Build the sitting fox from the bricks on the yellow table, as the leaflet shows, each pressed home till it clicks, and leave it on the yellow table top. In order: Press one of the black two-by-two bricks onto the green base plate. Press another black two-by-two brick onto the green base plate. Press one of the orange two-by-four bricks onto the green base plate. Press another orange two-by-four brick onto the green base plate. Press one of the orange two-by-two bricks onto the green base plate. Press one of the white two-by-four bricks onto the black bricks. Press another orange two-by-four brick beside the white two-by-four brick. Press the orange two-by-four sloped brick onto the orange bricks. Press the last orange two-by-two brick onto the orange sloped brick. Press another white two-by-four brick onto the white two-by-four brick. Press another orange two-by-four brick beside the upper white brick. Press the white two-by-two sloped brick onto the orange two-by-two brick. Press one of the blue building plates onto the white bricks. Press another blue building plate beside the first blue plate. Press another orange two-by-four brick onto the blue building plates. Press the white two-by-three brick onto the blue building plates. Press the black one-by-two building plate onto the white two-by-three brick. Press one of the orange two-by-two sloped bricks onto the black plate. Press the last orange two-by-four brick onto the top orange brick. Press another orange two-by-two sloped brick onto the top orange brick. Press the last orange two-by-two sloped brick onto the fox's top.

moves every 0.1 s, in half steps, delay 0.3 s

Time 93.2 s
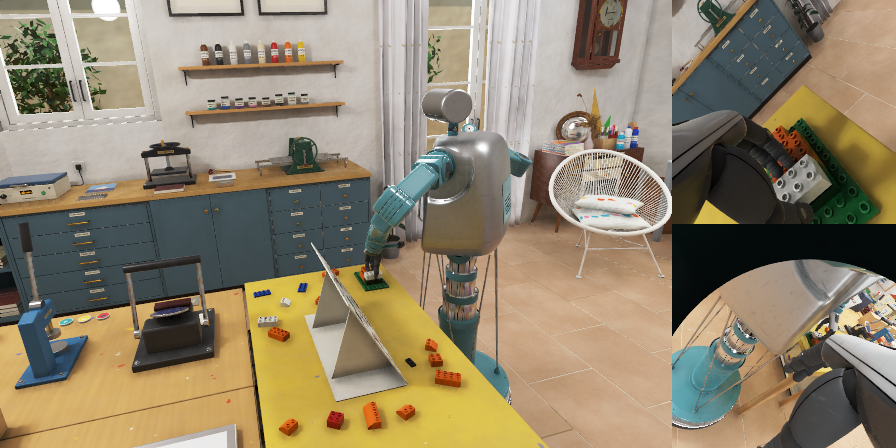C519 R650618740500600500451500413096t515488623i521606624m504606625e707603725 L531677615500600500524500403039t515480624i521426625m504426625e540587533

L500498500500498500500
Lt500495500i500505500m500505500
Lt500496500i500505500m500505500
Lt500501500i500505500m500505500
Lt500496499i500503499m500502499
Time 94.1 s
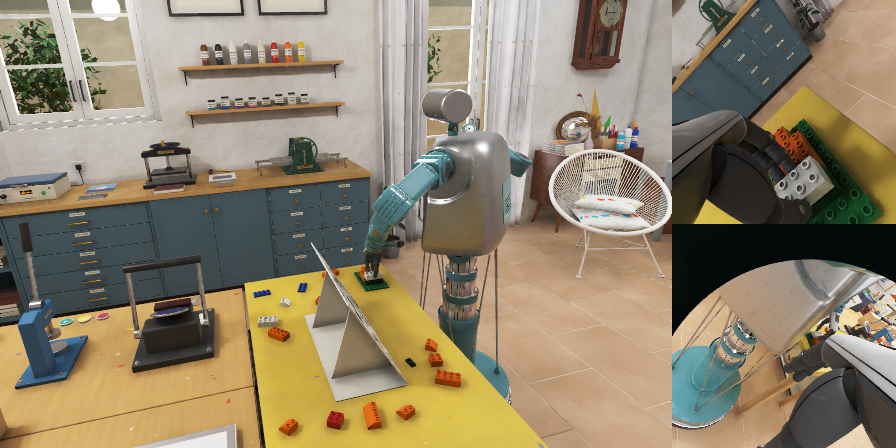C519 R650618740500600500451500413096t515488623i521606624m504606625e707603725 L531678615500600500525500403028t515476624i521434625m504433625e540588533

L500526500t503474492m500507498
L500526500
L500524498
hold
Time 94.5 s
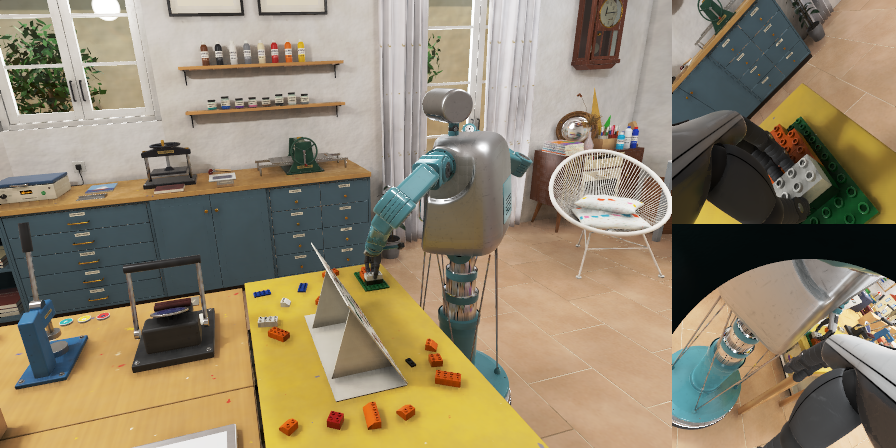C519 R650618740499600500451500413096t515488623i521606624m504606625e707603725 L531679615500600500524500403026t515475624i521435624m504434624e541589533

hold
L500510498
L500500498t502479494i500510497m501504499
L500498498t501493499i500504499m500502499
Lt500501500i500500499m500500499
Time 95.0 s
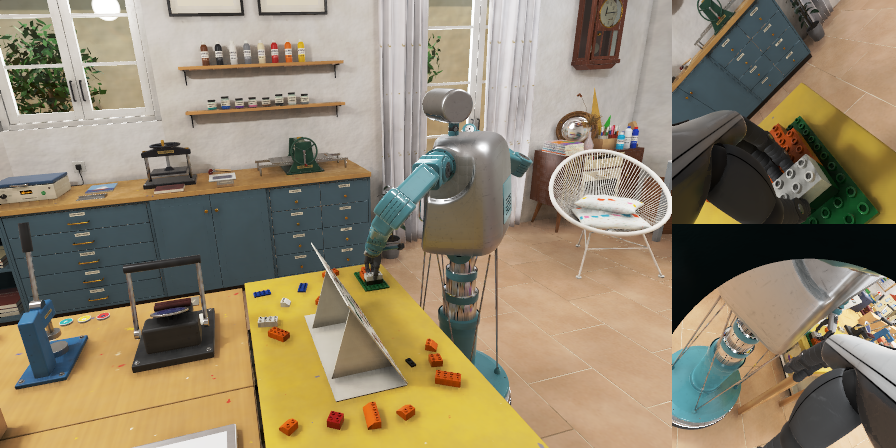C519 R650618740499600500451500413096t515488623i521606624m504606625e707603725 L531679615500600500524500403026t515475624i521435624m504434624e541589533

Lt500502500i499500500m500500499
Lt500502500i500499500m500499500
Lt500502500i500498500m500498500
Lt500502500i500498500m500497500
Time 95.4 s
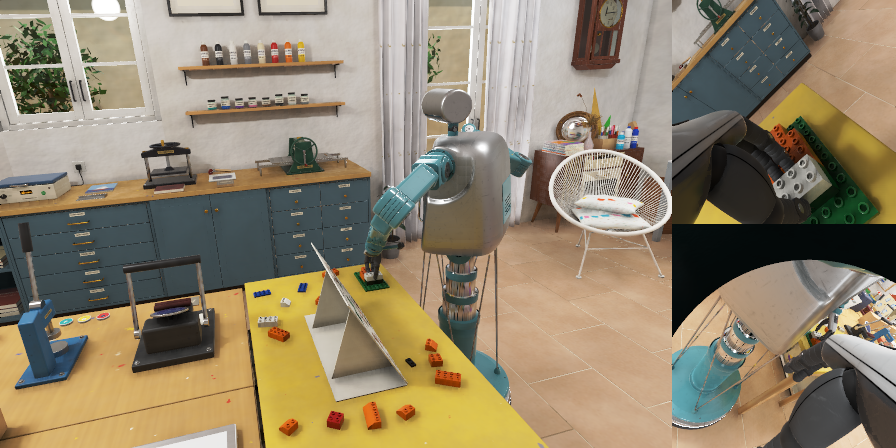C519 R650618740500600500451500413096t515488623i521606624m504606625e707603725 L531679615500600500525500403029t515477624i521434624m504433624e541589533

Lt500502500i500498500m500498500
L498496502500502500500t500502500i500497501m500496501
L489476506500508500500t501507500i500490501m500491501
L480458511500516500500t501512500i500485501m500485501
L467466514500526500500t500516500i500481500m500482500
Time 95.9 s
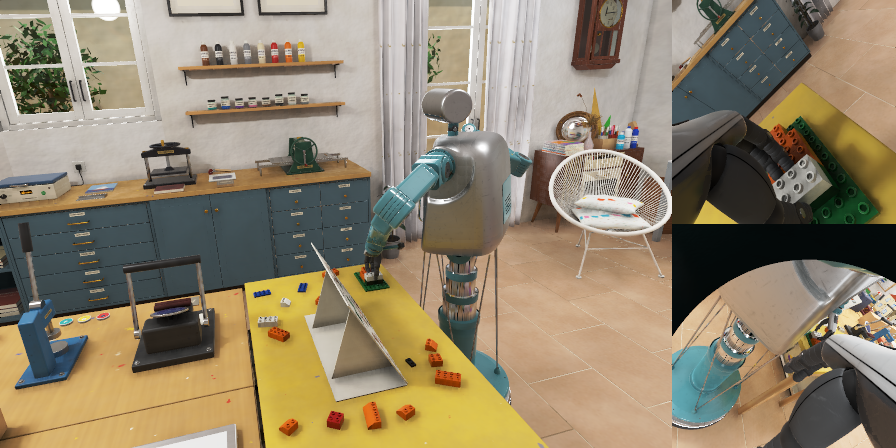C519 R650618740500600500451500413096t515488623i521606624m504606625e707603725 L531679615500600500524500403035t514480624i521430624m504430624e541589533

L458488521500534500500t500513500i500486500m500486500
L455498524500536500500
L448502529500544500500
L435506535500556500500i500499500
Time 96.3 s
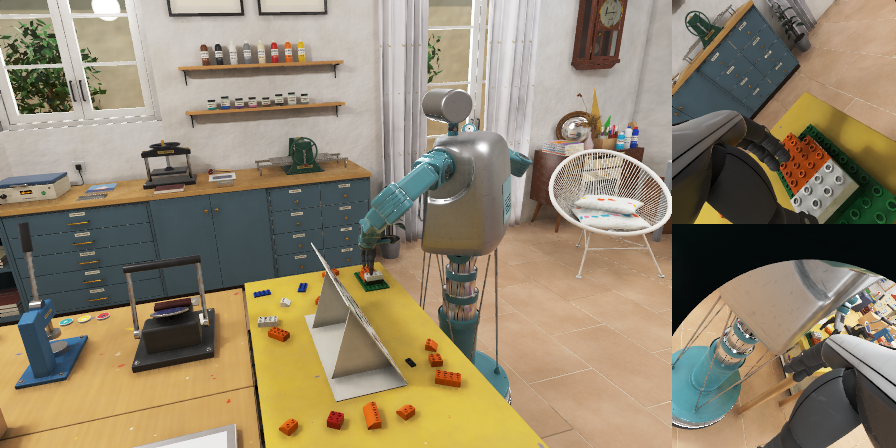C519 R650618740499600500451500413096t515488623i521606624m504606625e707603725 L524673618500600499508499400070t515495624i521411625m504411625e539588534

L423510541500564498500
L419510544502568498500
L419512544502568500500
L419514544500568502500
